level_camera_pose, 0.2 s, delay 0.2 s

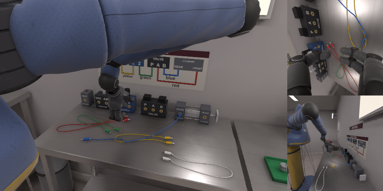R -98 486 847, 13 82 56, -33 57 -75, 23, tips 0 -23 159, 15 22 160, -15 22 160. Base. Camera 636, 1 43 90, 100 -1 0
R475621462513582556467557425023t500500500i500500500m500500500 B500500500

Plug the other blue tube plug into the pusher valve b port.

R456627456505584553501554416023t500499500i500501500
